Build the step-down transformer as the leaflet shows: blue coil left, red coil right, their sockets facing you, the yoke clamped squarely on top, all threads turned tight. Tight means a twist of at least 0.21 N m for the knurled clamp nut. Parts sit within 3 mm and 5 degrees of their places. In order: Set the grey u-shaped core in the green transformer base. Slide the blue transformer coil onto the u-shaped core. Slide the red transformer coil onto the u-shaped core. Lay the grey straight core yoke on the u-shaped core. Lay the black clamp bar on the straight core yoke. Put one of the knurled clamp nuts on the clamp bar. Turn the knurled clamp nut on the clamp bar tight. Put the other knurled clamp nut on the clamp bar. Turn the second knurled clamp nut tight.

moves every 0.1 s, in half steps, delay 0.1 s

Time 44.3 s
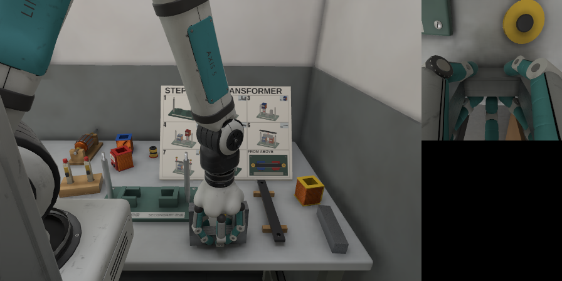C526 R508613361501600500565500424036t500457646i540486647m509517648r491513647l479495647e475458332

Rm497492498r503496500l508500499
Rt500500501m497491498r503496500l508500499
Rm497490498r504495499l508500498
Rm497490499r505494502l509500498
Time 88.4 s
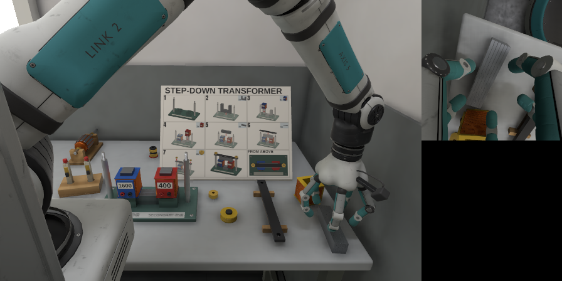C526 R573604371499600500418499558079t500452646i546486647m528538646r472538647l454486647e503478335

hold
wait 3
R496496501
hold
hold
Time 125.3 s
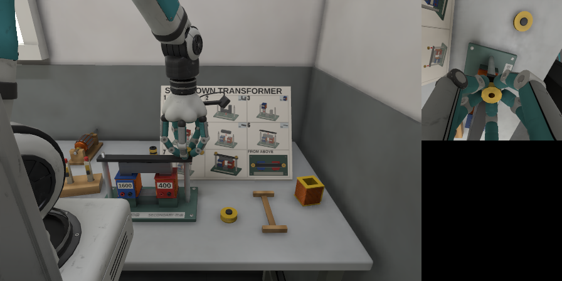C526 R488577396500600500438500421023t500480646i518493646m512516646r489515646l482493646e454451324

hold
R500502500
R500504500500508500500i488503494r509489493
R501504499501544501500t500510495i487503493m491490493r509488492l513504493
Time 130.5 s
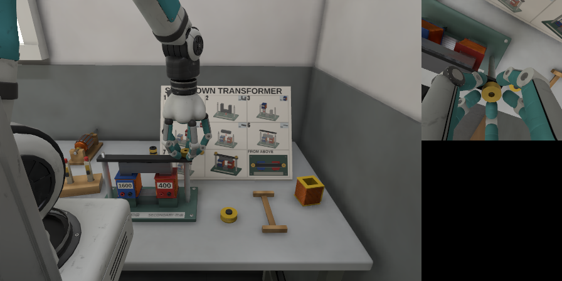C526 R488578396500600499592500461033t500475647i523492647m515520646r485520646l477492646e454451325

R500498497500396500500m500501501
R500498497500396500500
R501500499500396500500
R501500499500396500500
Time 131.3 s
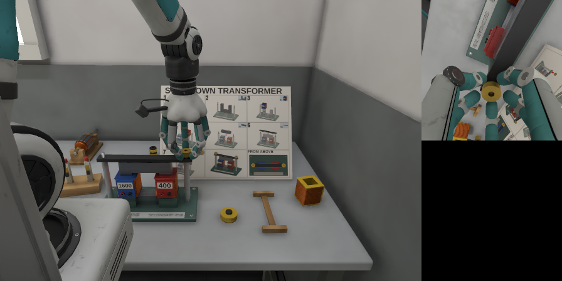C526 R488578396500600500538500592034t500475647i524492647m515521647r485520646l476492646e454451324

R500500497500396500500
R501498499500396500500
R501498499500396500500
R500498500500396500500
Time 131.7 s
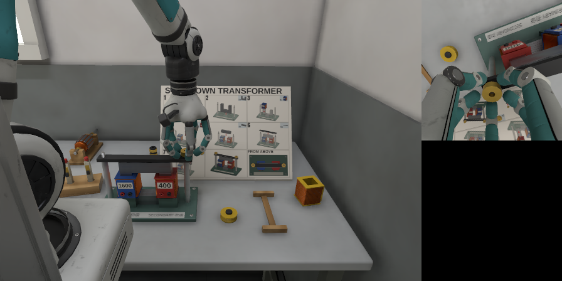C526 R488578396500600500461500592034t500475647i524492647m515521647r485520646l476492646e454451324

R499498499500396500500
R500500497501394499500
R501500499501394499500
R501498499500396500500
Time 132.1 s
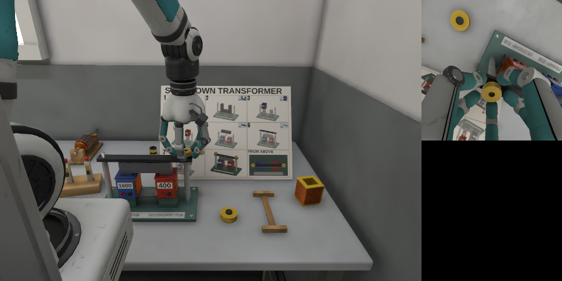C526 R488578396500600501407500537034t500475647i524492647m515521647r485520646l476492646e454451324

R501498499500396500500
R501498499500398500500
R500498497500428500500
R500500497500470500500
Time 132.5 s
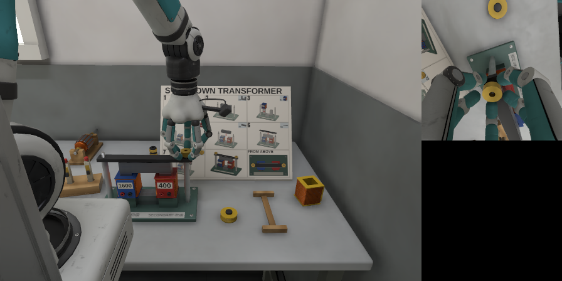C526 R488578396499600501405500470034t500475647i524492647m515521647r485520646l476492646e454451324

hold
hold
Rt500501500i499500500m499499499
R501498499500502500500t500504500i496501500m497496499r502497500l503501500
Rt500505500i495501500m497495500l504501500
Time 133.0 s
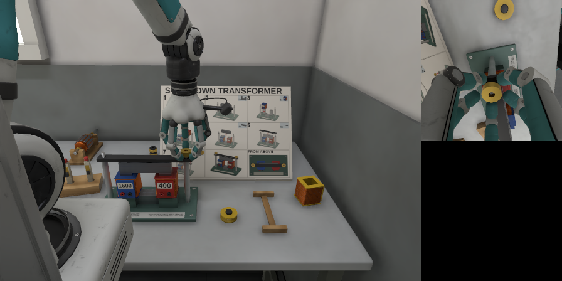C526 R488578396499600501409500458034t500475647i524492647m514520647r485520646l476492646e454451324

R500500500500504500500t500505500i495501500r503497500
R500500500500506500500i497501500r502497500l504501500
R501498499500514500500t500505497i493503496m496494496r504494497l506502497
R500500497500548500500t500509495i487505492m491489492r507489493l512504493
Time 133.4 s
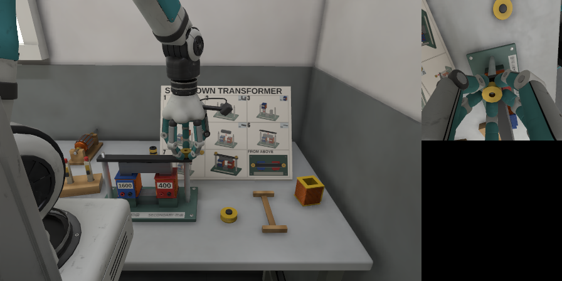C526 R488578396499600500408500461025t500480647i520493647m512517647r488517647l480493646e454451324

R500500497500584500500r507490493l510503494
R500498500500600500500m492490493r507490493l510503494
R500498500500604500500t500512494i484505491m490486491r510487491l514505492
R500496500501604499500t500515492i480506488m487483487r512483488l518506489
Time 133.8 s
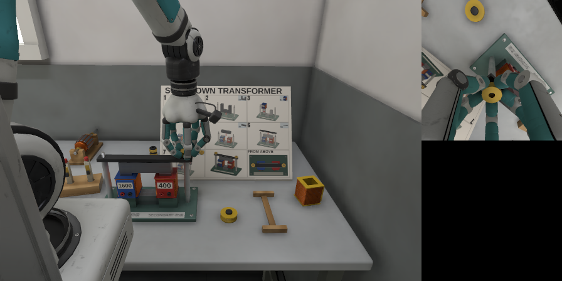C526 R488578396500600500401500513023t500481646i518494646m511515646r488516645l482494645e454451324

R501496499501604499500t500515491i479507487
R501496499500604500500
R500496500501604501500t500514492i480506488
R500496500501604501500
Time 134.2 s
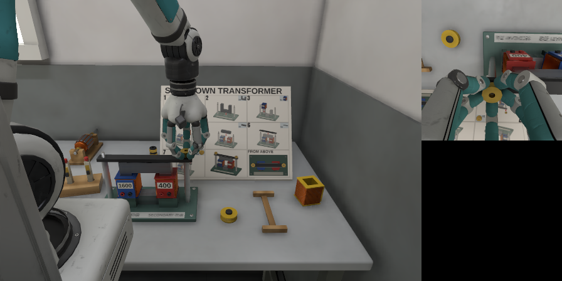C526 R488578396501600500447500585022t500482646i518494645m512515646r489516645l482494645e454451324

R501496499500604500500t500515491i479507487m486483487l518506489
R500496500500604500500r513483488
R500496500500604500500
R501496499500604500500
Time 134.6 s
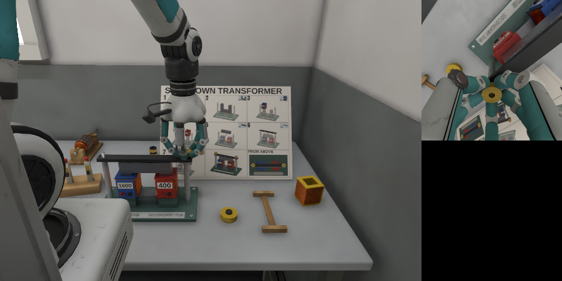C526 R488578396501600500522500597022t500481646i518494645m511515645r489516645l482494645e454451325

R501496499501604499500
R501496499501604499500
R501496499500604500500
R501496499501604501500
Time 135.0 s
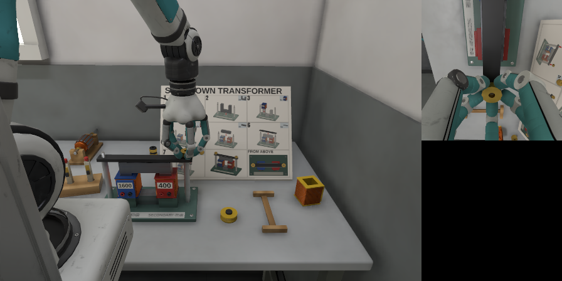C526 R488578396501600499585500553022t500482646i518494645m511515645r489516645l482494645e454451325

R501496499501604501500
R501496499500604500500
R501496499500604500500
R501496499500604500500
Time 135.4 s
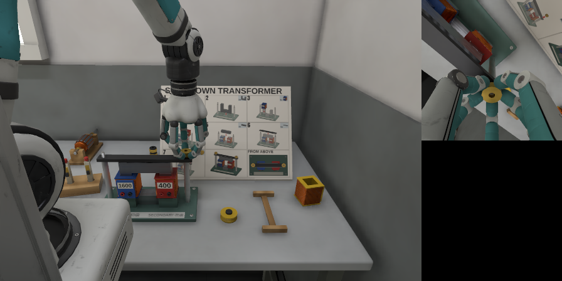C526 R488578396500600499597500477022t500482646i518494645m511515645r489516645l482494645e454451325

R501496499500604500500
R501496499500604500500
R501496499501604499500
R500496497501604499500
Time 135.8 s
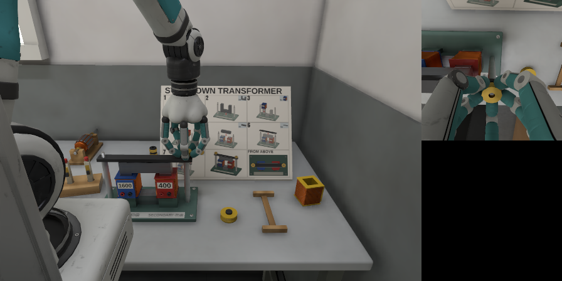C526 R488578396499600499561500421022t500482645i518494645m511515645r489516645l482494645e455451325

R500496497500604500500
R501496499500604500500i479505487r512482487
R501496499500574500500
R500494497500530500500
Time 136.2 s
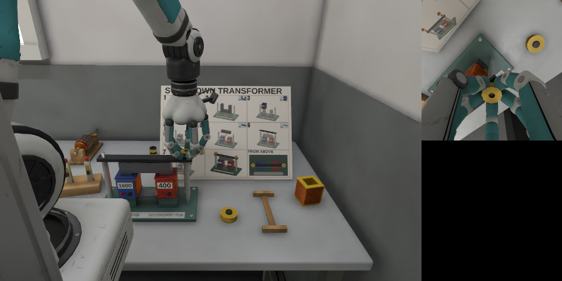C526 R488578396499600500480500402022t500482645i518494645m511515645r489516645l482494645e454451325

R500496497500506500500t500512493i483504490m488487490r511486490l514505492
Rt500510495i486503492m490489492r509488492l511505494
Rt500509495i487503493m491490493r508489493l510504495
Rt500504498i494502497m496495497r504495497l505502498
R501496499500498500500t500501500i500501500m500499500r500499500l501500500
Rt500500499i501500500m500501500r499500500l500500499
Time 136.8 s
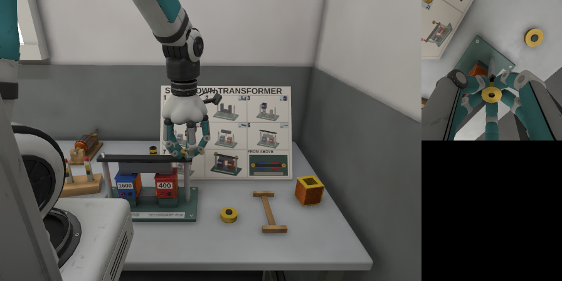C526 R488578396499600500474500404023t500481646i518494646m511515646r488516646l482494645e454451325

R500498497500496500500t500500499m500500499r500500499l500500499
Rt500499499m500500499r500500499l500500499
R501498499500494500500t500498499i501499499m501501499r499501499l499500499
R501498499500464500500t500498500i502499500m501502500r499502500l498499500
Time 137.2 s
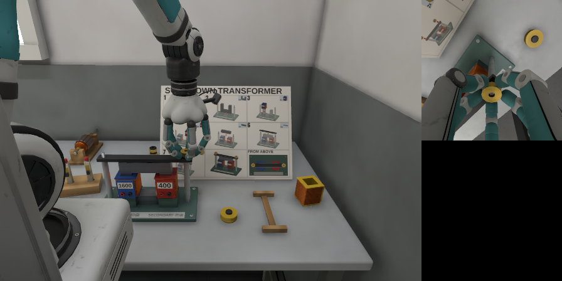C526 R488578396499600500476500403026t500479646i520494646m512517646r487517646l480493645e454451325

R500498497500426500500i502499500r499502500
R499498499500404500500r500501500l499500500
R499500499500396500500m501501500l499500500
R501500499500394500500t500498501i501500501r499501501l499500501
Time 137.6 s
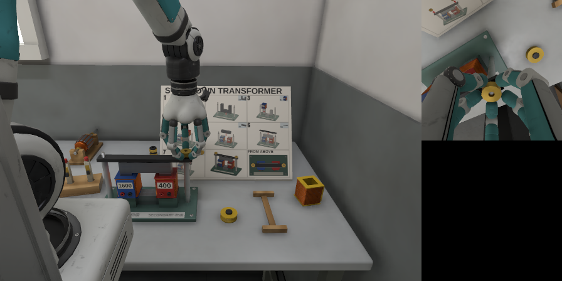C526 R488578396500600500513500401030t500477645i522493646m513518646r486519646l479492645e454451325

R501498499500396500500i502500501m501501501l498500501
R501498499500396500500t500498501m501501501
R500498497500396500500m501501501
R500500497499396501500t500499500l499500501
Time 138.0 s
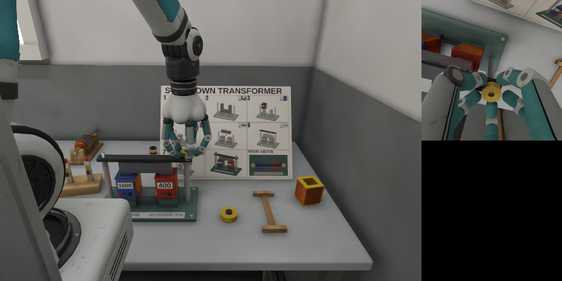C526 R488578396500600499585500448033t500476646i523493647m514520646r486520646l477493646e454451325

R500500500499396501500
R500498500500396500500
R501498499500396500500
R500498497500396500500
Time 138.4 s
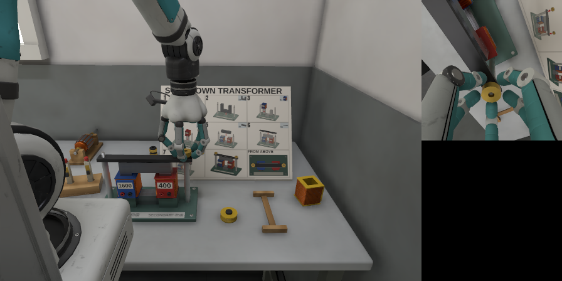C526 R488578396500600499597500524034t500475646i524493647m515520647r485520646l476492647e454451325

R501500499500396500500
R501500499500396500500
R501498499500396500500
R500498497500396500500
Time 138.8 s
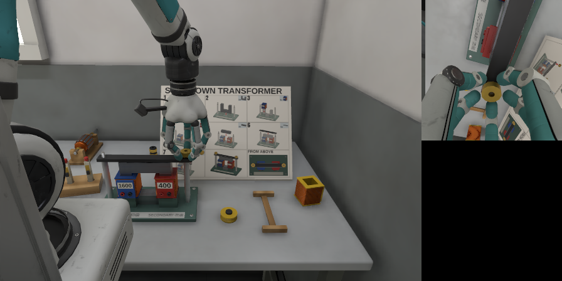C526 R488578396501600500552500586034t500475646i524493647m515520647r485520646l476492647e454451325

R500498497500396500500
R501498499500396500500
R500498500500396500500
R500498500500396500500
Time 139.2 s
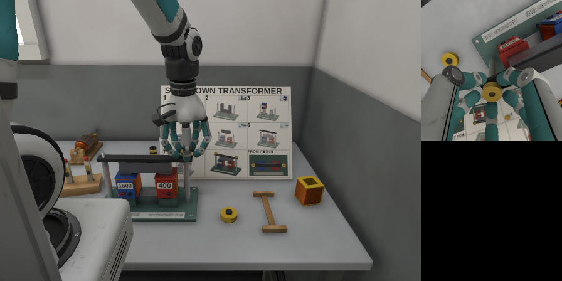C526 R488578396501600500476500597034t500475646i524493647m515520647r485520646l476492647e454451324

R500500497500396500500
R500500497500396500500
R501498499500396500500
R501498499500396500500
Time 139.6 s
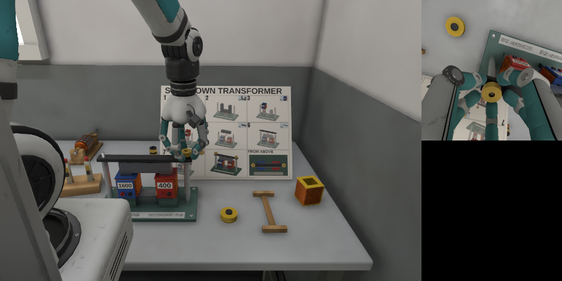C526 R488578396500600501414500551034t500475646i524493647m515520647r485520646l476492647e454451324

R501498499500396500500
R500498497500396500500
R500500497501416499500
R501500499501458499500
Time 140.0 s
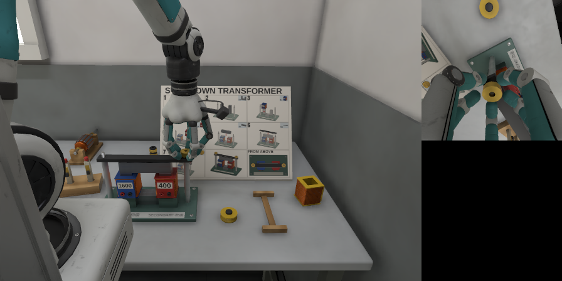C526 R488578396499600500403499475034t500475646i524493647m515520647r485520646l476492647e454451324

R500498500500488500500
hold
hold
R500500497500502500500t500503500i497501500m498497500r502498500l504501500
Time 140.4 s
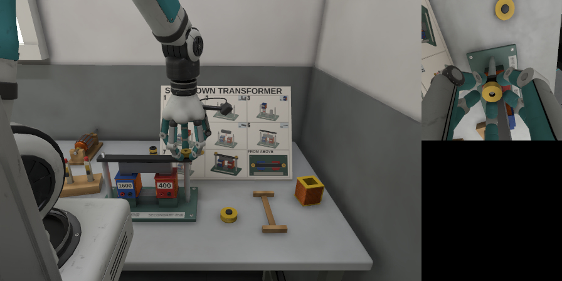C526 R488578396500600500410500457034t500475646i524493647m515520647r485520646l476492647e454451324

R500500497500504500500t500505500i495501500m497496500r503496500l505502500
Rm497496500l505502500
R501498499500502500500t500501500i498500499m499498499r501499500l502501499
R501498499500504500500t500506497i490503495m494492495r505493496l510503495
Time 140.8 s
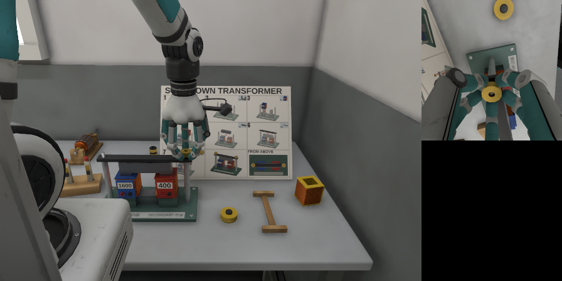C526 R488578396500600500409500458028t500478646i521493647m513517647r487518647l479494647e454451324

R501500499500514500500t500512493i482506489m489485489r510486490l519506489
R501498499500548500500t500515491i477508486m486481486r513481486l523507485
R501498499500584500500t500515491i477508485m486481485r513481486l524507484
R501496499501602499500t500516491i476509484m485479484r514479485l525508483
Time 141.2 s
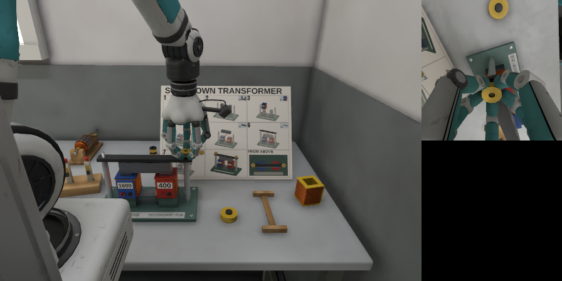C526 R488578396500600500403500475022t500481645i518493646m511515645r489516645l482495646e454451325

R501496499501604499500t500517490i474510482m484478482r514478483l526508482
R501496499501604501500l527508482
R501496499501604501500l526508482
R500496500500604500500i475510482
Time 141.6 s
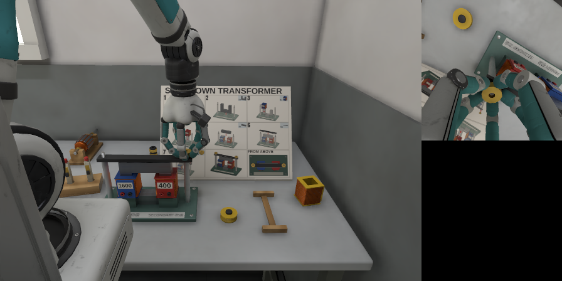C526 R488579396500600501413500549021t500482645i518493645m511515645r490516645l482494646e454451324

R500496500500604500500
R501496499500604500500
R501496499500604500500
R501496499500604500500
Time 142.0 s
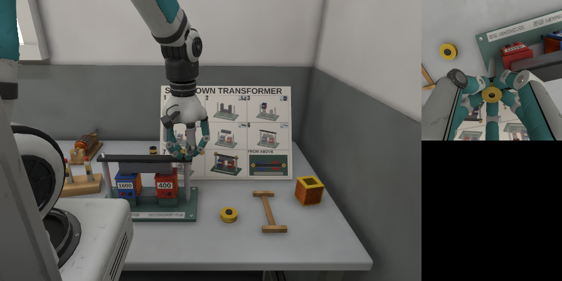C526 R488579396501600500474500596021t500482645i518493645m511515645r490516645l482494645e454451325

R501496499500604500500
R501496499500604500500t500516491i475511483m484478483r513478484l525509483
R501496499501604499500
R501496499501604499500
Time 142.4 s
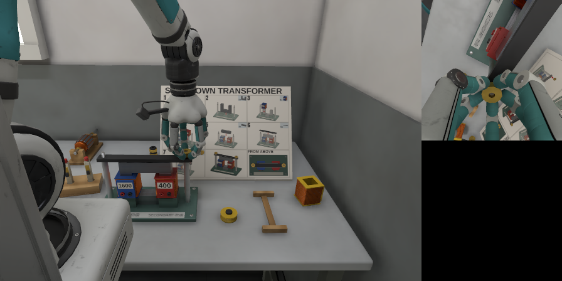C526 R488579396500600499550500587021t500482645i518493645m511515645r490515645l482494646e454451325

R501496499500604500500
R501496499501604501500t500516491i476511483m485479484r513479485
R501496499500604500500
R501496499500604500500t500515491r512480485l524510483
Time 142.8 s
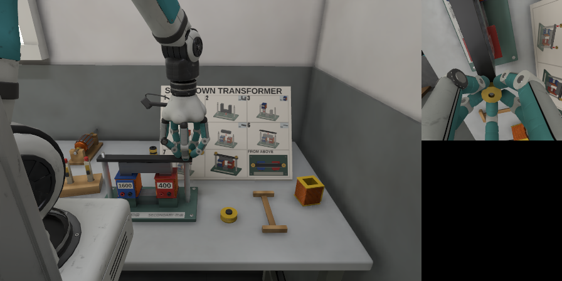C526 R488579396500600499597500526021t500481645i518493645m511515645r489515645l482494646e454451325

R501496499501604499500i477511484m486480484
R501496499501604499500
R501496499500604500500
R501496499500604500500
